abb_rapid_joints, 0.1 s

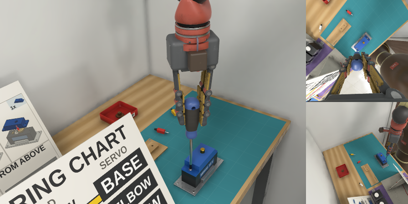R joints -9 2 35 105 0 38 -123, 490 78 219, -1 0 -100, -74 -68 1, 31. Torso joints 269. Camera 238 565 613, 49 -68 -55, -83 -56 -5
MoveAbsJ [-9.5,1.9,35.0,104.8,0.1,38.5,-123.1], vmax, fine, tool0;
g_MoveTo 30.5;
Set_torso [268.8];

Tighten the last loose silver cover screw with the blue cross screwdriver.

MoveAbsJ [-9.5,2.3,35.3,104.6,0.1,38.1,-116.6], vmax, fine, tool0;
g_MoveTo 21.5;
